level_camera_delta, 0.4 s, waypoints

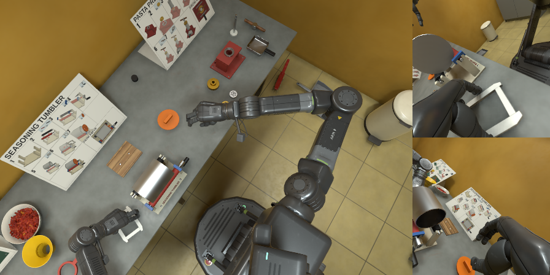R -42 985 352, -46 89 1, -89 -46 2, 33, tips 15 23 125, 23 70 125, 6 70 126, -10 40 66, -22 39 60. L -344 1207 -11, 0 100 0, -79 1 -61, 96, tips 15 12 123, 23 -103 125, 6 -106 125, -10 -40 66, -21 -39 60. Base. Camera 1225, -1 96 29, 100 1 0

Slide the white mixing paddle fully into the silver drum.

R500500500500500501499t500500499i500499500m500500500r500500500l500500498 L500505500500500500495t500491501i500504500m500506500r500500500l500500500 B500500500
